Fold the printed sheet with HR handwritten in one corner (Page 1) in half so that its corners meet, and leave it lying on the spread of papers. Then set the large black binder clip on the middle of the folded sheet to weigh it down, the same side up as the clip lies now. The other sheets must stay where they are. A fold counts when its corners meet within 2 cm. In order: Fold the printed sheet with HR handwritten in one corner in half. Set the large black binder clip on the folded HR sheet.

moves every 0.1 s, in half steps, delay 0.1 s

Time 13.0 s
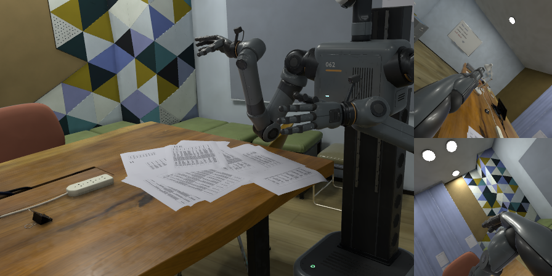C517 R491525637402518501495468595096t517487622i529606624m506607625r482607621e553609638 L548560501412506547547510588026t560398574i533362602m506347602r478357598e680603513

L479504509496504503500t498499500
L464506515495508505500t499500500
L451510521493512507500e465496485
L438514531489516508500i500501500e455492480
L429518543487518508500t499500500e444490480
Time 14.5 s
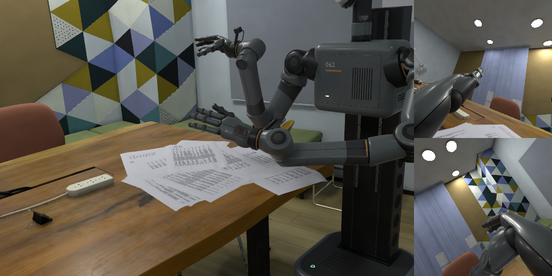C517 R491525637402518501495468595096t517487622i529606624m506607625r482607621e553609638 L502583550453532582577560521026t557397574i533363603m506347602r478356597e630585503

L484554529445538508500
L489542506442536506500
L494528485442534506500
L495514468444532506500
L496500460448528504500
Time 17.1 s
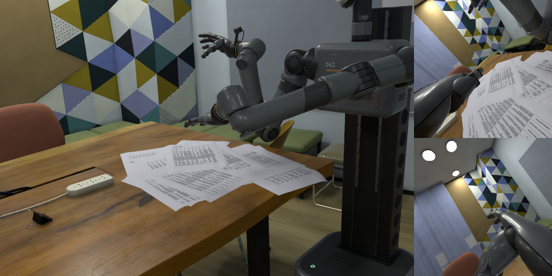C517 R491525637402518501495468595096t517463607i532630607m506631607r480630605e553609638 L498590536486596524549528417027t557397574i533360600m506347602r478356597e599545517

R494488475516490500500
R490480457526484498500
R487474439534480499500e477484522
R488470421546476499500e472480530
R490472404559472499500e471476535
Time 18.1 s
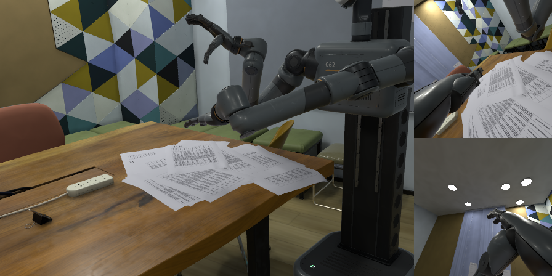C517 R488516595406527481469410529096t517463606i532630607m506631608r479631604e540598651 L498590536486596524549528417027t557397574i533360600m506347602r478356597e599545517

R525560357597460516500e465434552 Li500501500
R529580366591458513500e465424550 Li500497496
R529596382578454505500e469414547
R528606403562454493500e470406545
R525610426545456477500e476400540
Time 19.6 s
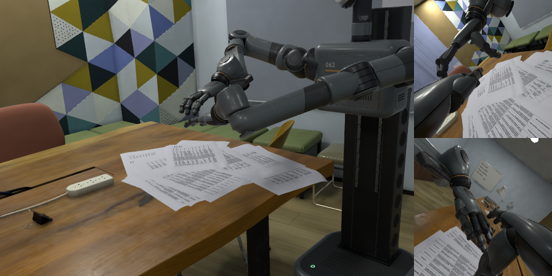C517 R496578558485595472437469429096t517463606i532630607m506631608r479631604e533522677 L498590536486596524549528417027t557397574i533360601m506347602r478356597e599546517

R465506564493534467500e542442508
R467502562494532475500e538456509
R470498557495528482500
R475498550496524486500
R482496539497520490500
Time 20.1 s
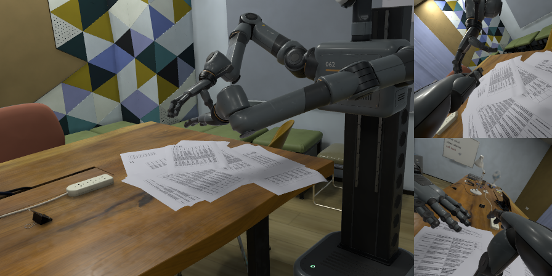C517 R487580574504595468412489454096t517463606i532630607m506631608r479631604e544507679 L498590536486596524549528417027t557397574i533360601m506347602r478356597e599545517

R486496528499514492500
R492498517499508496500
hold
R500500502500500500500
hold
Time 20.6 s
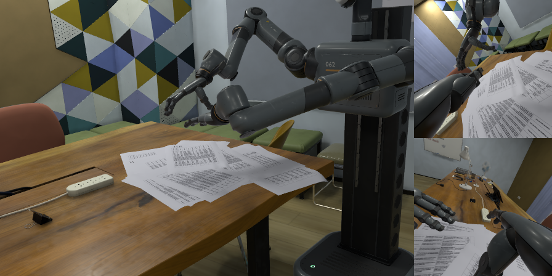C517 R484579581506594466406493465096t517463606i532630607m506631608r479631604e549503679 L498590536486596524549528417027t557397574i533360601m506347602r478356597e599545517

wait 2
R500504500 L500504500
R500516500e500518500 L500516500e500514500
R500530500e502532500 L500530500e500530500
R500542500e500542500 L500542500e500542500
R500550500e494546501 L500550500e500548502
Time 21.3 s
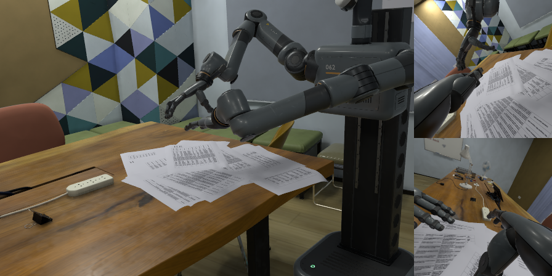C517 R484583581506594466407494465096t517463606i532630607m506631608r479631604e549507679 L498594536486596524549528417027t557397574i533360600m506347602r478356597e599549517

R502546500e496544501 L500548500e498544502
R500540500e500540500 L500540500e500538500
R500540500e500540498 L500538500e500540500
R500540500e500540500 L500540500e500542500
R500538500e500540500 L500540500e500540500
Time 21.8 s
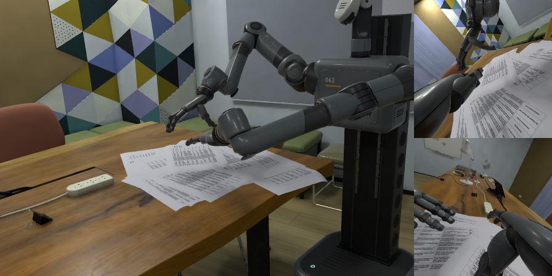C517 R484595581506594466407494465096t517463606i532630607m506631608r479631604e548519680 L498607536486596524549528417027t557397574i533360600m506347602r478356597e599561517

R500538500e500540500 L500540500e500540500
R502540500e500540500 L502538500e500540500
R502538500e500538500 L502538500e500538500
R500536500e500536500 L500536500e500536500
R500532500e502534500 L500530500e500534498
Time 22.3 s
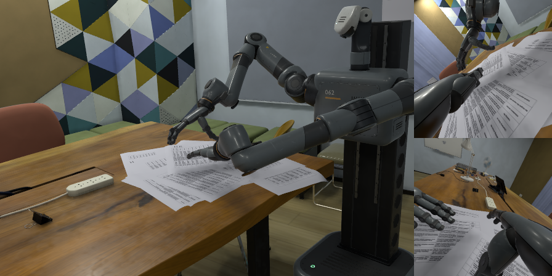C517 R484606581506594466407493465096t517463606i532630607m506631608r479631604e548530680 L498618536486596524549528417027t557397574i533360600m506347602r478356597e599572517

R500520500e506528499 L500520500e501526496
hold
hold
hold
hold
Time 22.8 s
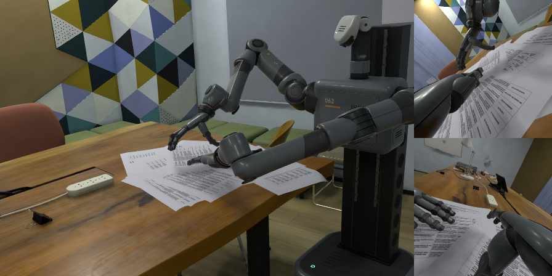C517 R484611581506594466407493465096t517463606i532630607m506631608r479631604e549535680 L498622536486596524549528417027t557397574i533360600m506347602r478356597e599577517

Li500501500
R504510499t500504502i500496503m500496503r500496503 L498508502i500497496
R513538494t500503503m500498501 L495532507498502500500
R519558491t500501500i500498501r500499501 L494552511
R511550494t500502501i500498501m500499500r500499501 L494548511
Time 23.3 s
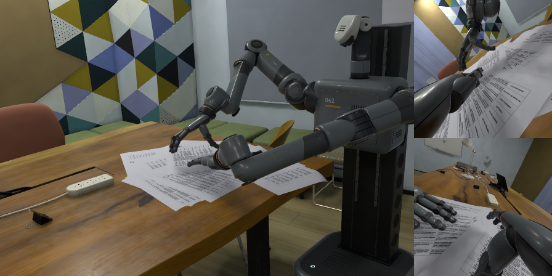C517 R485614581506594466407493465096t517466608i532627609m506629609r480628606e547537680 L497625537486596524548527417027t557397574i533361601m506347602r478356597e597580519

R504532497t500508505i500495503m500497502r500499501 L497532507
R502522500t500501501i500499501m500498502 L500514502i500501500e499508506
R502516500 Le503496493
R500508500 Li500497495
Li501496494
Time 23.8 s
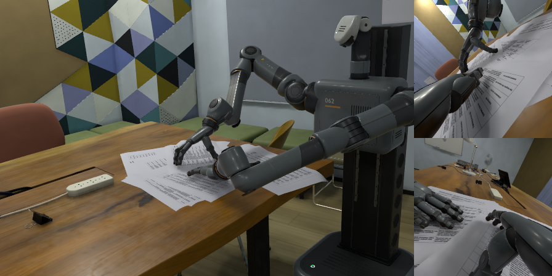C517 R487623580506594466407493465096t517468610i531625610m506627611r480627607e543542680 L496632539486596524548527417026t557397574i533361601m506347602r478356597e596585524

R500502500t500499499 Li501495493
Li500497495
R500502500500502500500 Li500501500
R500506500 Li500501500
R500508500t499500500 Li500501500
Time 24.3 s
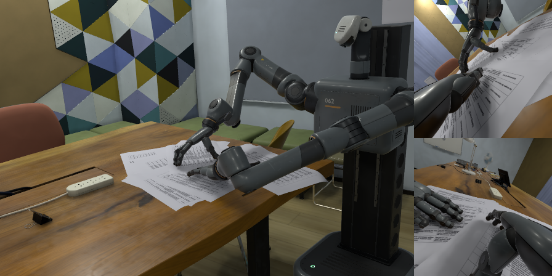C517 R487624580507594466406494466096t517466608i531625610m506627611r480627607e543542680 L496633539486596523548527417027t557397574i533360600m506347602r478356597e596585524

Li500496495
Li501496494
Li501495493
Li500500499
Rt499503503i500497503m500497503r500496503 L500502500
R498508500498498502500t499507507i499491507m500491507r501490507 L500506500
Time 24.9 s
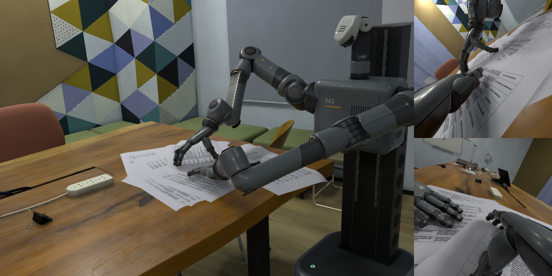C517 R487624580507594466406494466096t518466608i531625610m506627611r480627607e542543680 L496633539486596523548527417027t557397574i533360600m506347602r478356597e596585524

R496508501t499512509i499488509m500489509r501488509 L500508500i500500499
R496508501t499512508i499489508m500489508r501487509 L498508500500500500500i500497495
R494508499500498500500t498507505i499494503m500495503r500497501 Li500499498
R494508499t498503502i500498500m500498500r500495502 Li501496494
R496508501498498500500t498508505i500496501m500496501r500495502 Li500499496
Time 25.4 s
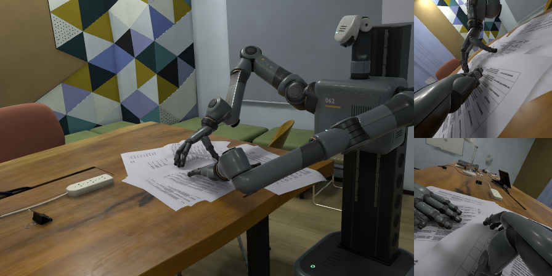C517 R486623580506594466407493464096t519469612i530612620m506617620r480622612e543542680 L497633539485596524548528417027t557397574i533359599m506347601r478356597e596587525

R496506501498496500500t498513508i500494503m500495502r500497501 Li500499496
R496504501t498517509i500492503m500494502r500497501 Li500498496
R492506501500498502500r500498501 Li500499500
R490506501499498504500t497513505i500497501
Rt497517506i500495503m500493503
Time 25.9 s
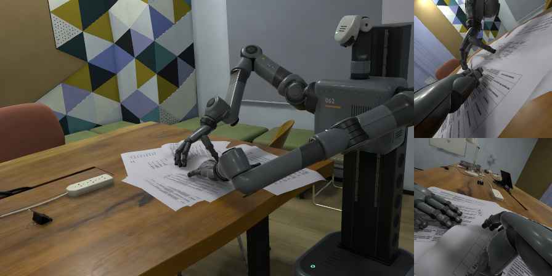C517 R486622581508594466408494461096t520474616i529604623m506612621r481618614e543541680 L497633539486596524548528417029t557397574i533356595m506347601r478356597e596587525

Lm500501501
R494508499t497515505
Rt497512503
Rt497510503i500501500 Lm500501501
Rt497510503i500499500m500494502
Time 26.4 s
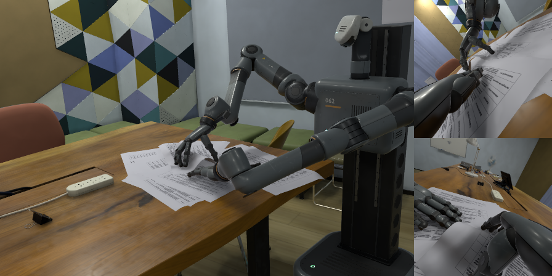C517 R486622581508594466408493461096t520480619i528599625m506608623r481618614e544541680 L497633539486596524548528417028t557397574i533357596m506347601r478356597e596587525

Rt497506502i501500500m500496502
Rt497505501i500501500
Rt497504501r500501500
Rt497503501
Rt497503501i500501500
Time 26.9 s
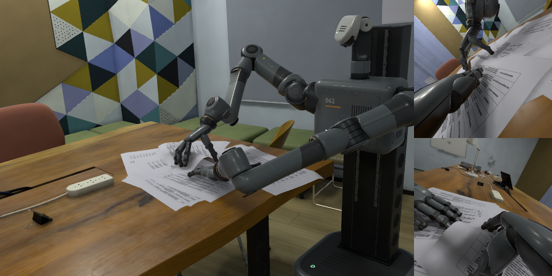C517 R486622581507594466408493461096t520481619i529601625m506608624r481619614e544541680 L497633539486596524548528417028t557397574i533357596m506347601r478356597e596587525

Rt497502501r500499500
Rm500497500
L502510498500498498500
Rm500497500r500501500 L512512502499492496500m500501502e525480438
Rt497504501i500499500 L520498511500490498500e544474417
L521488517498490502500m500504505e545474423
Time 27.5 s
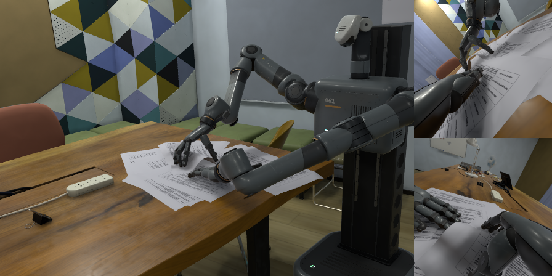C517 R486622581507594465408493461096t520480619i529602625m506606624r481618614e543541680 L498634539486596524551528419030t557397574i533356595m506344598r478354595e599584519

Rm500497501 L523488517498488500500e542480439
Rr500499500 L521492519498484500500m500502502e539484450
L519498532500480500500m500500499
L518502540502482500500m500499498
Rr500501500 L513502532
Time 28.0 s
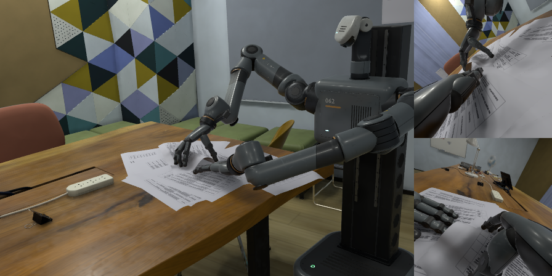C517 R486622581507594466408493461096t520481619i529601625m506607624r481618614e544541680 L504632545482596520562527426028t557397574i533357596m506349603r478356597e610579502

L505502523500502500500
L494500515500510500500
R498508498r500499500 L492500511502510498500
R498500498 L495498505503502495500
R498488498 L496494503505498493500
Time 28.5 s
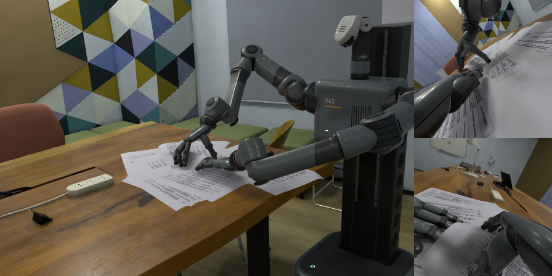C517 R486622581507594466408493461096t520481619i529601625m506607624r481619614e544541680 L505632551482596521562528426028t557397574i533357596m506348601r478356597e610578502

R498474498r500501500 L496490499507500491500
R500458500498500500500 L494486501509502491500
R499442508494500499500 L494484501509504491500
R494442527490500499500r500499500 L494482501509504491500
R483464561486500500500t499499500i501509497m500508498r501493505 L494482503
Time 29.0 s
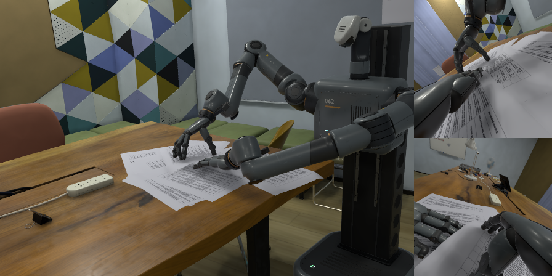C517 R485613581507593464408492462096t517484620i529601625m506603625r481619614e549535679 L504629552490596528563527427028t557397574i533357596m506348601r478356597e607578505

R475488589484500498500t499498499i501510496m500509497r501493504 L496484503502500498500
R474498595486500498500 L499492504502500498500
R476498595488500498500
R475498593490500497500
R476500595490500497500e506484487
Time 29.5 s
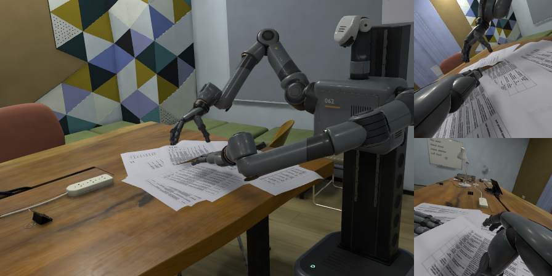C517 R479609603508587452408489463096t517482619i530610621m506612622r482612618e563525678 L503626553494595531563527428028t557397574i533357596m506348601r478356597e605577508

R478502596488500498500e501500504
R479510594490500497500e495508507
R483526587
R487536577
R492534558
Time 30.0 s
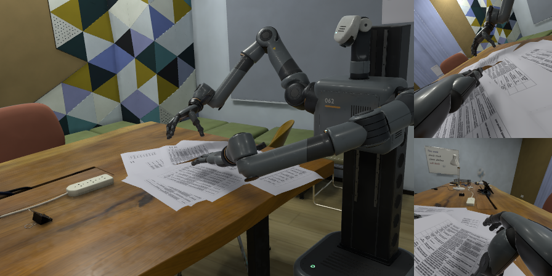C517 R473611628510582444407487465096t517482619i530611621m506612622r482612618e562524677 L503626552494595531563528428028t557397574i533357596m506348601r478356597e605577508

R495532537
R498530516
R501530504
R500526500
R500518500
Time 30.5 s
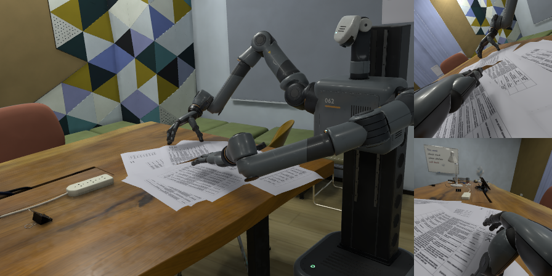C517 R472620637510582444407488465096t517482619i530611621m506612622r482612618e558528679 L503626552494595531563528428028t557397574i533357596m506348601r478356597e605577507

R500508500
hold
hold
Rt498501500
L494498501497502505500
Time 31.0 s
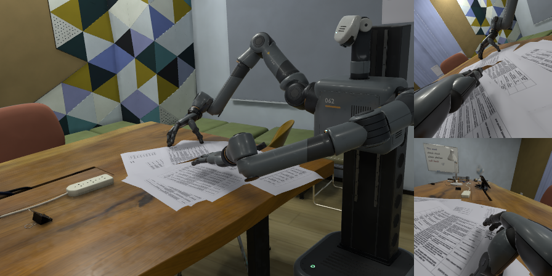C517 R472622637511582444407488464096t518481619i530611621m506612622r482612618e557529679 L503626552494595531563528428028t557397574i533357596m506348601r478356597e605577508

L481496505490502516500
L469490511485502522500
Rt497501501 L465484521483504525500
L464478532485504522500
L470474541492504513500
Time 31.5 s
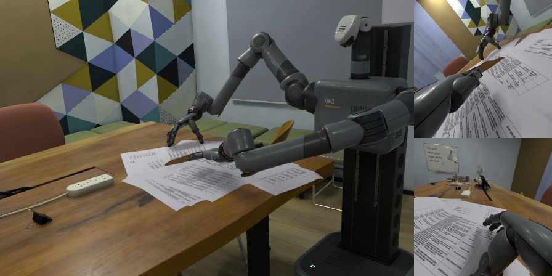C517 R472622637511582444407489464096t518482619i530611621m506612622r482612618e557529679 L497624554481596522557529424028t557397574i533357596m506348601r478356597e603576510

Rt497501500 L476472544497502507500
Rt497500499 L483474551501502504500
L487476552504502501500
Rt496501500 L491478552506500499500
Rt496501500 L492480554506500497500
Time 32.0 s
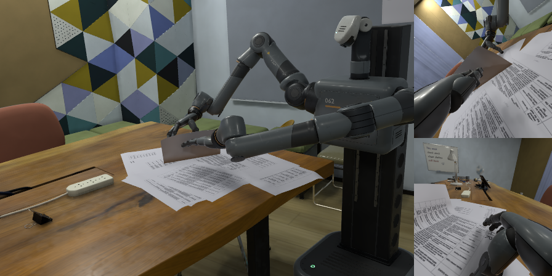C517 R472622637511582444407489464096t518482619i530611621m506612622r482612618e557529679 L491617567474595520553531421028t557397574i533357596m506348601r478356597e598573517

L492484556506500497500
L490486556504498497500
L490490558506498497500
Rt496502500 L490494558506498497500
L490498558505500495500
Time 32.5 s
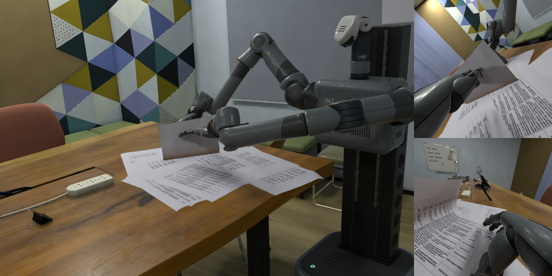C517 R472622637511582444407489465096t517482619i530611621m506612622r482612618e557529679 L489612582477594524555533424028t557397574i533357596m506347601r478356597e594572525

L493500550503500495500e485494537
L496502527
hold
hold
hold
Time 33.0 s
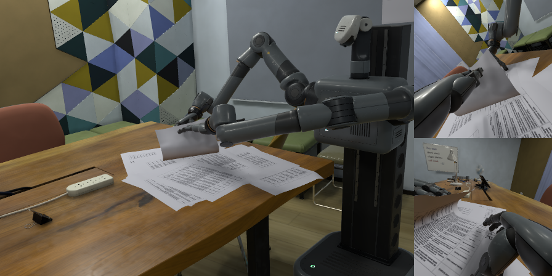C517 R472621637511582444407489465096t517482619i530611621m506612622r482612618e557529679 L488612593479594527556534424028t557397574i533357596m506347601r478356597e591571533

hold
hold
L503508518502494500500
L505518534502490502500e503486492
L508524539502490502500e503482493
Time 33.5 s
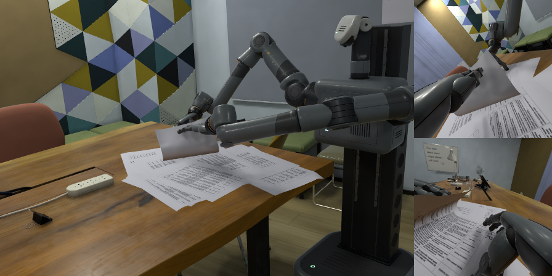C517 R472622637511582444407489465096t517482619i530611621m506612622r482612618e557529679 L488612594479594527558534426028t557397574i533357596m506347601r478356597e592571532

L508526537502490502500e501490496
R500500502 L507528535502488502500e502496498
R497490508 L505528534500488502500
R495474519498498502500 L508534529500488502500
R493460523498494502500t500500501 L508536527502490502500
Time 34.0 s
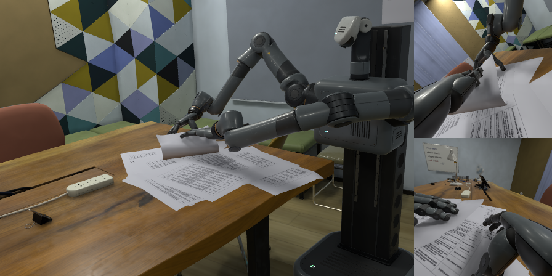C517 R472621638511582444407489465096t515483619i530611621m506612622r482612618e558529679 L490620604474593526565536433028t557397574i533357596m506347601r478356597e592568532

R495456519500492502500t503499500 L507540521500490500500
R496454513500494502500 L507538517500492500500
R500452502500496500500 L505522509
R503454493 L502508502
R503470493
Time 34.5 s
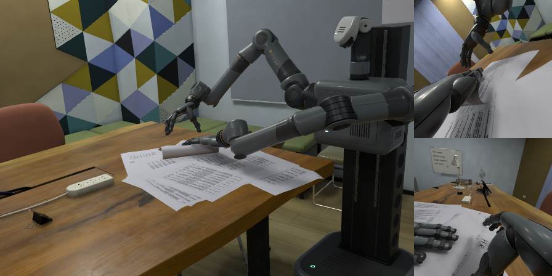C517 R470609643513582445409488460096t516483619i530611621m506612622r482612618e560525676 L491629609472593525570537439028t557397574i533357596m506347601r478356597e591571534

hold
hold
R500502500
hold
hold
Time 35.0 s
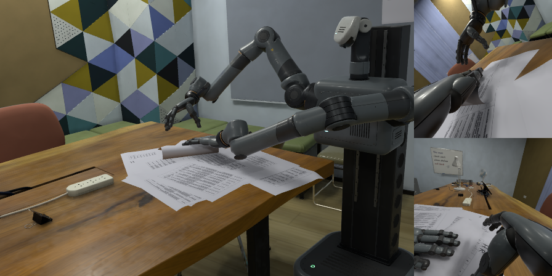C517 R471605642513582445409488460096t517483619i530611621m506612622r482612618e561523675 L491629609472593525570537439028t557397574i533357596m506347601r478356597e591571534

hold
L500484500500498500500
R501500496 L499466494
R504498473502498502500 L498456476498502498500
R507496450507494503500 L496456456498504498500
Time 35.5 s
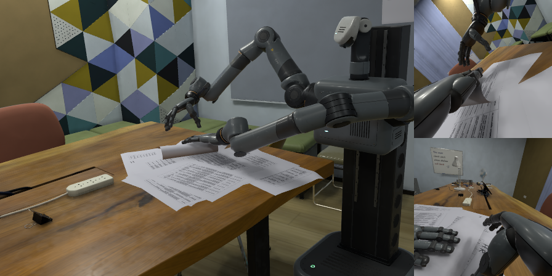C517 R471606642513582445409488460096t517483619i530611621m506612622r482612618e561523675 L491625608472593524570537439028t557397574i533357596m506347601r478356597e592568533

R507496438508492503500 L491464439498504498500
R509500438508494501500e503496506 L488478431497504496500
R510504442504494501500e500506516 L483490428497506496500
R508510446502494502500e494510513 L479498428497506496500
R509524448502494500500 L475502429497504494500
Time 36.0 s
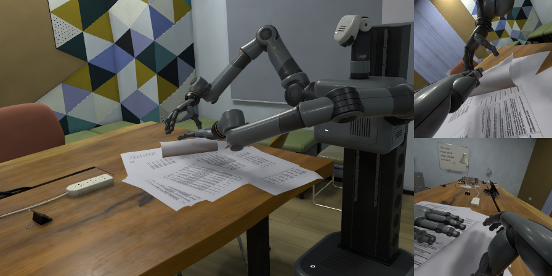C517 R473605627515586450412488454096t517483619i530611621m506612622r482612618e562523675 L488617592475594523568534435028t557397574i533357596m506347601r478356597e594565527

R507532454500496500500 L474502435497504496500
R504538473 L484502462498502498500
R501540492 L496500488
R500538500
R500530502
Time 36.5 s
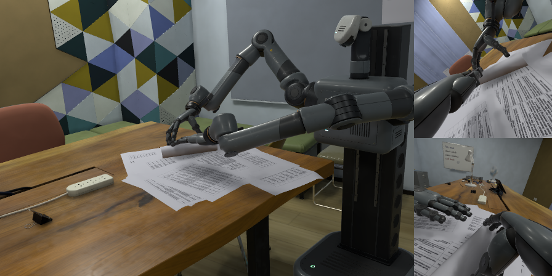C517 R475614617516586451413489451096t517483619i530611621m506612622r482612618e557528678 L484618579478595522567531433028t557397574i533357596m506347601r478356597e593569529

R499516508
R499506518500504500500 L500500500
R498500525500506500500
R498500527500506500500
R498502529500506500500
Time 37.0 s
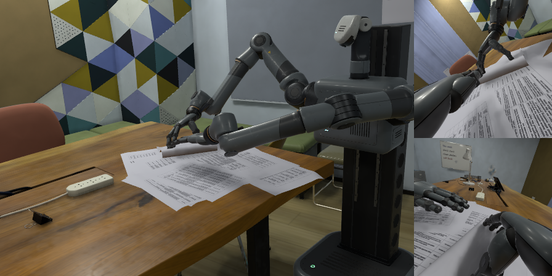C517 R474618620515586451412489453096t517483619i530611621m506612622r482612618e557529680 L484618579478595522567531433028t557397574i533357596m506347601r478356597e593569529

R498502531500506500500
R498502531500506500500
R498502525500506500500
R498502514
hold
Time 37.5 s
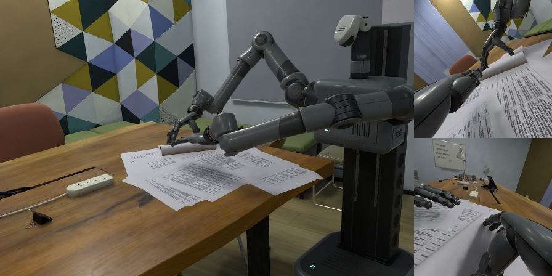C517 R473619628512586450410489458096t517483619i530611621m506612622r482612618e559529680 L484618579478595522567531433028t557397574i533357596m506347601r478356597e593569529

hold
hold
R503498492 L509504509500502500500
R505498481 L516506516500506500500
R506496475 L521508519500506500500
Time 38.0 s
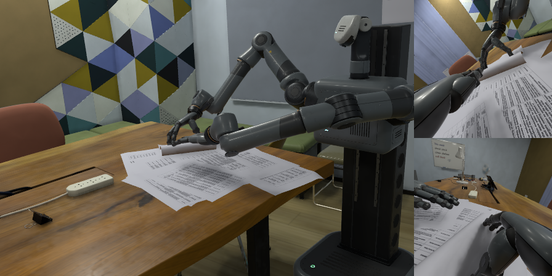C517 R474619627512586450410489459096t517483619i530611621m506612622r482612618e559529680 L485618581478595522566531432028t557397574i533357596m506347601r478356597e593569528

R506496471 L523508521500506500500
R506496469 L521508521500506500500
R506498471 L519506517500506500500
R503498481 L512504510
L505500503500502500500
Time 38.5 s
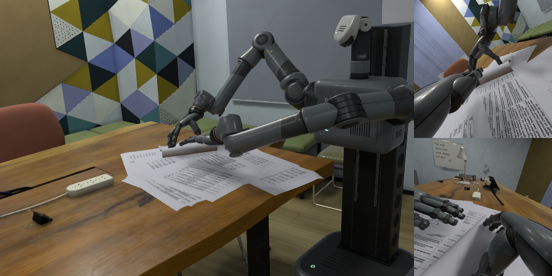C517 R475618620512586450410489458096t517483619i530611621m506612622r482612618e559529681 L490620586479595523563531428028t557397574i533357596m506347601r478356597e594568525

hold
hold
R500508502 L492510511500508500500
R500518502 L485520522500514500500
R499520504 L487528524500512500500
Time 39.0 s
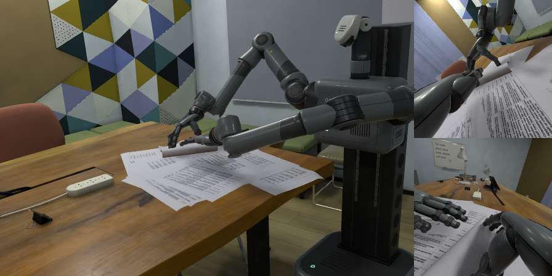C517 R475619620512586450410488458096t517483619i530611621m506612622r482612618e559529681 L490622588480595524559531426028t557397574i533357596m506347601r478356597e593569527

R499514504 L492532515500506500500
L497534507
R502506500 L500534500
L501532496
L501530492
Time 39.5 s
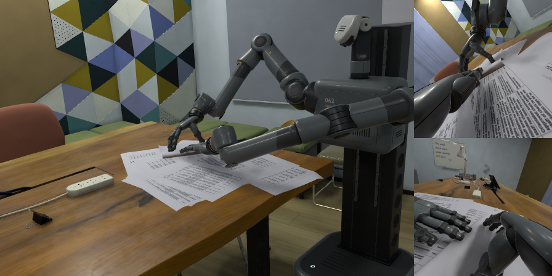C517 R475621620512586450410489458096t518482619i530611621m506612622r482612618e557531682 L488631590482595525556531423028t557397574i533357596m506347601r478356597e591578535

Rt498499500 L501526492e498508502
L501522494e496502503
L500512498e500502500
Lm500502503
Rt497499500
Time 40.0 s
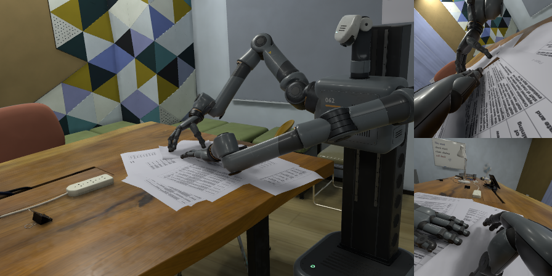C517 R475621620513586450410489458096t518483620i530611621m506612622r482612618e557531681 L488635589481595526556532423030t557397574i533356595m506345598r478355596e592581535

Rt497499499 Li500502502m500503504r500501502
L500502498i500502503m500504505
L499488496497500496500
L501468492i500503503m500504505
Rt496499499 L504438475i500500499r500500499
